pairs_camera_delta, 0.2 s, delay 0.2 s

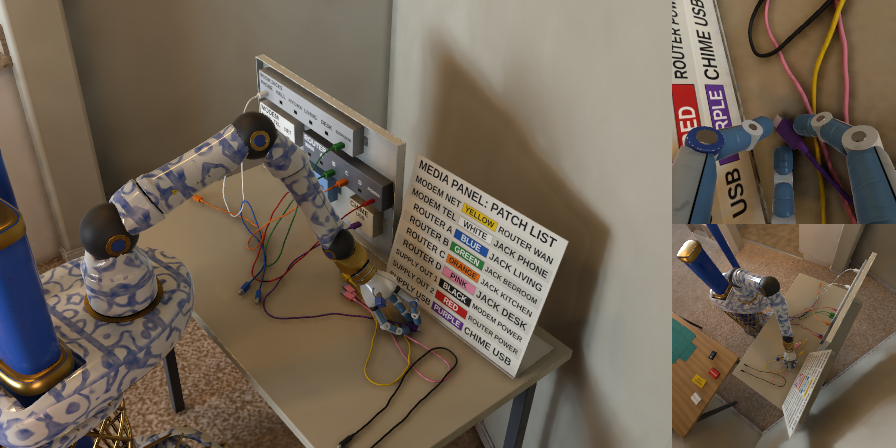R 170 226 1745, 66 72 22, -66 41 63, 23, tips 0 -19 147, 18 8 146, -18 9 147. Base. Camera 2030, 0 -80 -60

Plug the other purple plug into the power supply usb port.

position x=-2 y=+1 z=+2 rotation rx=+0.1 ry=+0.0 rz=-0.1 grip=+4 thumb thumb_x=+0 thumb_y=+1 thumb_z=-1 index index_x=+0 index_y=+3 index_z=+1 middle middle_x=-2 middle_y=+6 middle_z=+1 | base forward=+0 left=+0 turn_left=+0.0
